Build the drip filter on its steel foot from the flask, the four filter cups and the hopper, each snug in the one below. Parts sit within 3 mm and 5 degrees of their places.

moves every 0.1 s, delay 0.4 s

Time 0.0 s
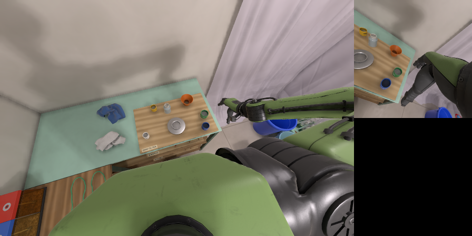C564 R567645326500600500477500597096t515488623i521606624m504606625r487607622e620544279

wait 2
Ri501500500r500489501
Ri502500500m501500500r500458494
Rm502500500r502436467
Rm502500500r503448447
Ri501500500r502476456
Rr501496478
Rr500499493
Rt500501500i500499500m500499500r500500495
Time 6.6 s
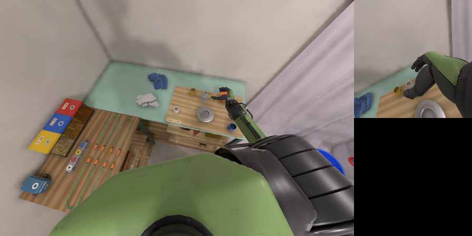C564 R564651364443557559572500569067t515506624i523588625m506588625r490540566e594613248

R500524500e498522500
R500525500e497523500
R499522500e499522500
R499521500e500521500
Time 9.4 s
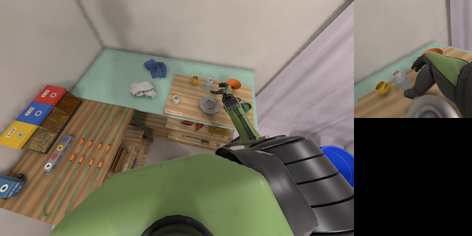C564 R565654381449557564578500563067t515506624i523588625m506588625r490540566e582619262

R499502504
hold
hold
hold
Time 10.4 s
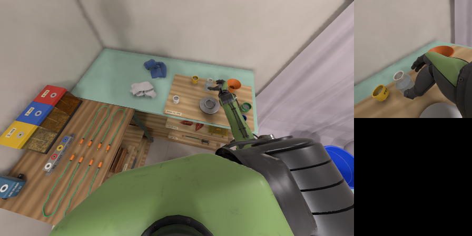C564 R564658388450557565579500561067t515506624i523588625m506588625r490540566e575621269

R494507508
R497503504
hold
hold
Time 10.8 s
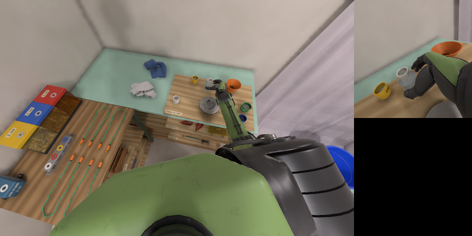C564 R559662393449557564578500563067t515506624i523588625m506588625r490540566e568621275

Rt500505500i500496500m500496500
Rt500512500i500488500m500488500
Rt500502500i500497500m500495500
Rt500505500i500498500m500498500r500500499
Rt500510499i500498500m500498499r500500497
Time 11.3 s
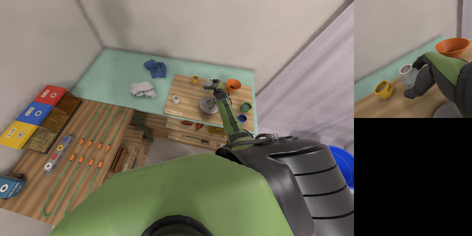C564 R558663394448557564578500563066t515507624i523587625m506587625r490540566e567621276

Rt501518498i500492499m500492498
Rt501515498r500500497
Rt501515498i499491499m500490498r500500497
hold
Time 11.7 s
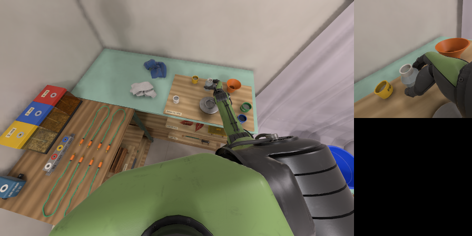C564 R558663394448557564578500563053t515514624i524582625m506582625r490540565e567621276

Rr500500497
Rt501516498r500501497
hold
Rr500501497
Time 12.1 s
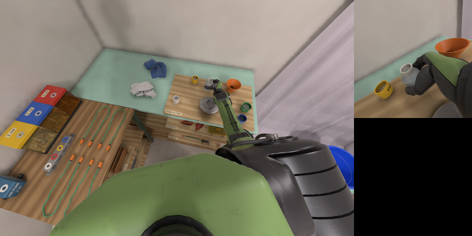C564 R558663394448557564578500563050t515515624i523579625m507580625r490540561e567621276

hold
R500495498
R500490496r500501499
R500485490
R500481483
R500479474500499500500
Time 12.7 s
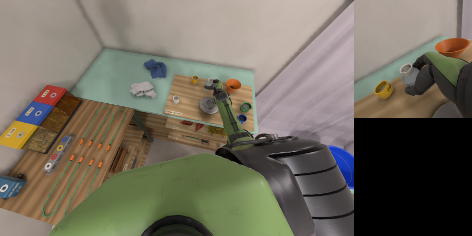C564 R558663394448557564578500563050t515515624i523579625m507580625r490541557e567621276

R499479466500498500500
R499481458500497500500
R499483454500496500500
R498490454500494500500
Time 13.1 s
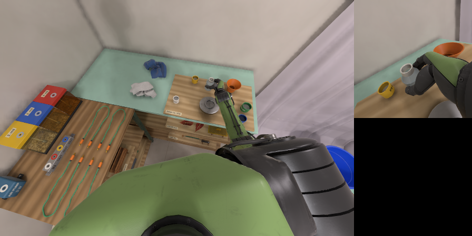C564 R558656389448558563578500563050t515515624i523579625m507580625r490542556e573622268

R497498456500492500500
R497507464500492501500
R497513474500493501500
R498514485
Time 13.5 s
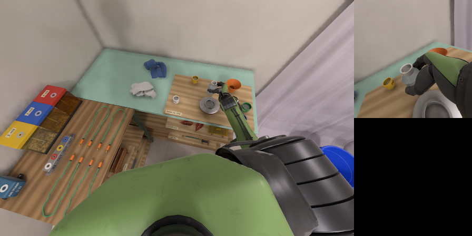C564 R558649371446558561575500567050t515515624i523579625m507580625r490542556e587618252

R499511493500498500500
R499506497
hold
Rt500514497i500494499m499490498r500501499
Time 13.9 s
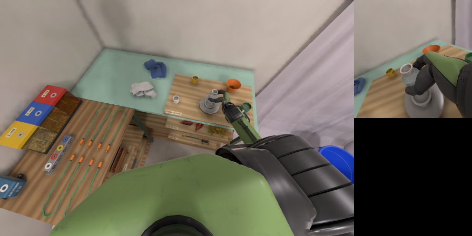C564 R557652357440558555567500574050t515515624i523579625m507580625r490542556e592614243

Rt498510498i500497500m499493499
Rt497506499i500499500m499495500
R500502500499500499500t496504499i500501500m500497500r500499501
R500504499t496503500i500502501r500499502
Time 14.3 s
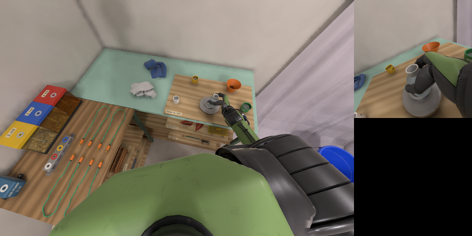C564 R557654356439558554567500575040t517520624i523574625m507578625r490543556e592615242

R500505499t497502500m500498500r500498503
R500506500499501500500t498502500r500499503
R500505500t500502500r500499504
R500505500i500500499
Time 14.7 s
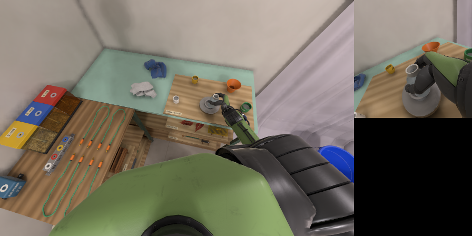C564 R557655356439558554567500574042t516519624i523574625m506577626r490543556e591615242

R500505500t500502499i500501499m500498499r500499503
R500505500r500499503
R500505500
R500506500t500507499i500498500m500497499
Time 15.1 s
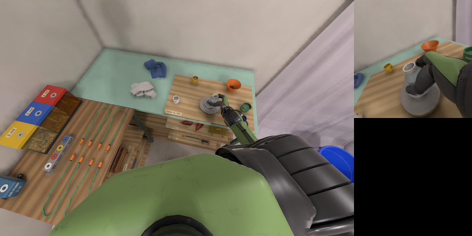C564 R557657356440559554567501574044t515517625i523575626m506578626r490542560e590616242

Rt500512499i500496500m500495499r500500499
Rt499517497i500493499m500492498r500500497
Rt498517497
Rt498514498i499496500r500501497
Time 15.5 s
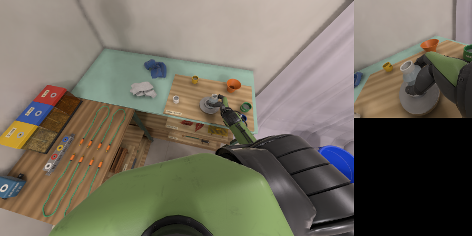C564 R557659356440559554567501574046t516516624i523576625m506577625r490541562e589617242

R501501500500500500500t497511498i499498500m499495499r500501497
R500498500502499502500t497509499
R499494501504498504500t497508499i500499500m499496500r500501498
R499494502507497506500t499506500
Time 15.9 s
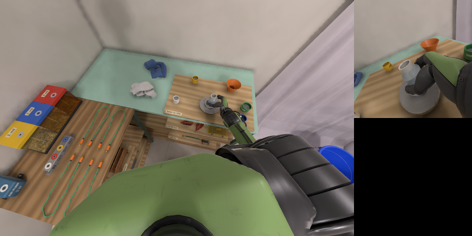C564 R557660356440559554567501574042t517518624i524574625m507577625r490541560e588617242

R497495501508496508500m500496500
R496497501507497507500t501504500i500499500r500500501
R495498502505498505500t501503500i501500500m500497499r500499502
Rt500502500i500501500r500499503
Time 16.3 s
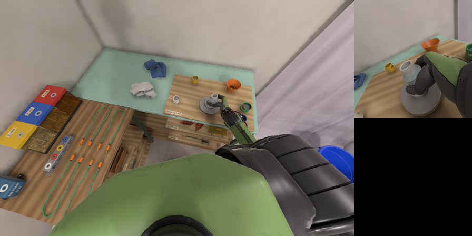C564 R556658357435552555565500576043t514518624i523575625m506578626r490543557e589616242

Rr500499504
R500499500500500500500t500502499
Rr500499503
hold
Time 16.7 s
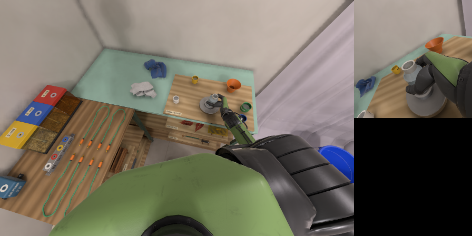C564 R554657357430543557563499578044t514518625i524575625m506578626r490542558e588617242

Rt500505500i500498500m500495499
R499501501498501498500t500510499i500496499m500493498r500501499
R499502502495503495500t500511499r500501497
R499502503493504493500t500509499
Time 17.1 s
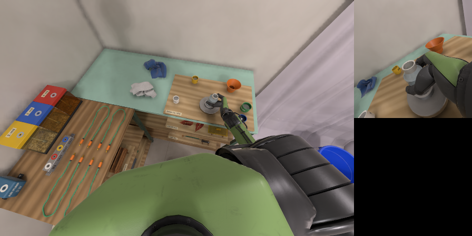C564 R554656357430543557563499578045t515517624i523576625m506579626r490541561e588617242

R499503503494503493500t500507499i500499500m500495499r500501497
R499505501496502496500t500505499
R500506500498501498500i500501500m500496499r500500499
R500505500t500504499r500499501
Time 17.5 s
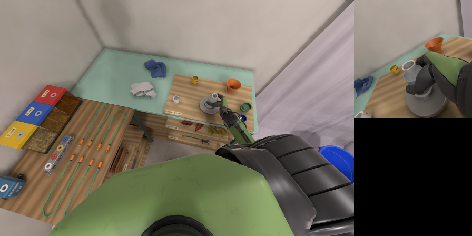C564 R554658358435551556565500576043t515518624i524574625m506578625r490542559e587618243

R500505500r500499502
R499505500t500506499i500498500m500495499
R499505500t500510499i500497500m500493499r500501500
R500504500t500511499i500496500m500492499r500501499
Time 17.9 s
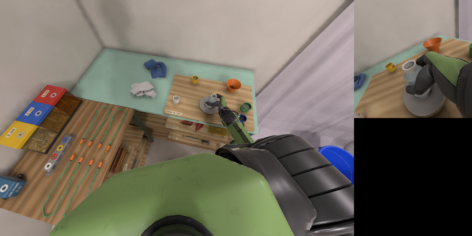C564 R554660358438555556567500574044t515518624i524575625m506578625r490542558e585619243

R500503500t500510499i500497500r500501498
Rt500507499i499499500m500495499
Rt499505499i499500500m500496499
Rt499504500i500501500r500500501
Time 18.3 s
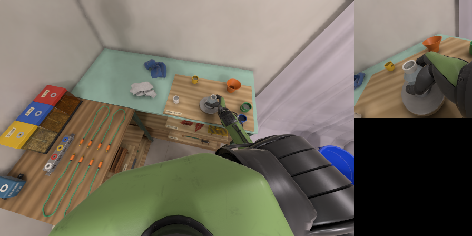C564 R554662358438555556567500575042t515518624i524574625m506578626r490542558e584620243

Rt499503500m500498500
Rt500501500i500499500m500499500r500500501
Rt500499500i500501500m500501500r500500499
Rt500498500i500502500m500502500
Rt500497500i500504500m500504500
Rt500495500i500507500m500505500r500500501
Rt500491500i500510500m500507500r500499505
Rr500498506
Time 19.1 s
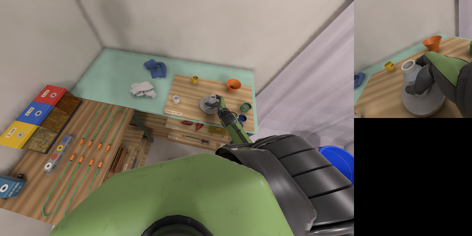C564 R554662358438555556567500575045t515517624i524575625m507579626r490543557e584620243

Ri500505500r500498506
Rr500499505
Rm499500500r500500502
Rr500500503
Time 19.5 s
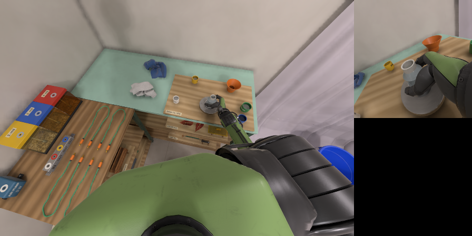C564 R554663358438555556567500574059t515510625i524583625m507585626r490542560e584620243

hold
Rr500500503
hold
R499498500
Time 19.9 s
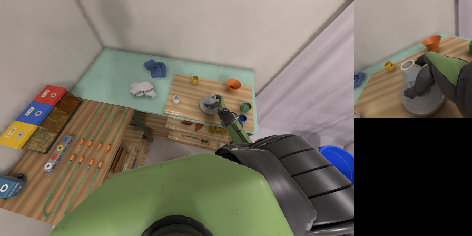C564 R554663358438555556567500574065t515507624i524586625m506587626r490540565e584620243

R500492500
R500483501
R501471502500501500500r501500500
R499463503t500505500i500495500m500495500r500500499
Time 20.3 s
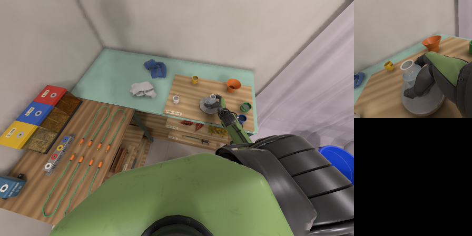C564 R554662358438555556567500574065t515507624i524586625m506587626r490540566e584620243

R493460503500502500500
R484465501t500505500i500495500m500495499
R473475498t500501500i500499500m500499499
R463487494499498499500t500506500i500497500m500497499r500500498
